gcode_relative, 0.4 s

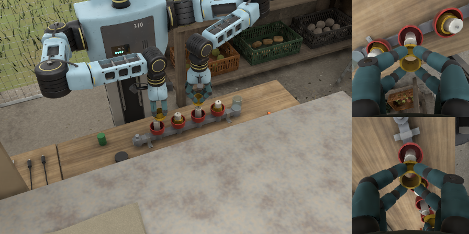R 352 22 948, 0 0 -100, -97 26 0, 8, tips 19 -12 130, 19 12 130, -19 13 130, -19 -12 130. L 336 184 948, 0 0 -100, -38 -92 0, 6, tips 19 11 130, 19 -12 130, -19 -14 130, -19 15 130. Base. Camera 1196 -219 1783, -67 24 -70, 37 93 -3

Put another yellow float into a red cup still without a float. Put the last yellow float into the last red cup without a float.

T1 G91 G1 X-2.0 Y-9.2 Z-9.1 A0.0 B0.0 C0.0 S0.0
T2 G91 G1 X9.8 Y-4.4 Z-9.2 A0.0 B0.0 C0.0 S0.0
T2 M100 (index) 0.0 1.4 -0.8
T2 M100 (ring) 0.0 -1.1 -0.2
